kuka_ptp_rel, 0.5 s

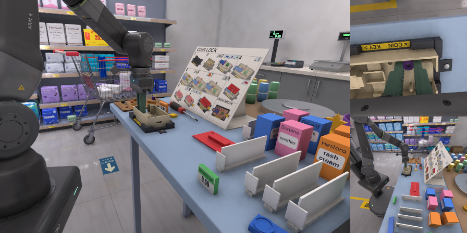R joints -52 24 101 0 55 32, 356 274 42, 0 0 -100, -35 94 0, 14. Torso joints 378. Base. Camera 370 -440 266, 14 93 -33, 99 -14 3

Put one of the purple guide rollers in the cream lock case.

PTP_REL {A1 0.04, A2 0.99, A3 0.60, A4 -0.01, A5 -1.59, A6 -0.03}
GRIP(0.0)
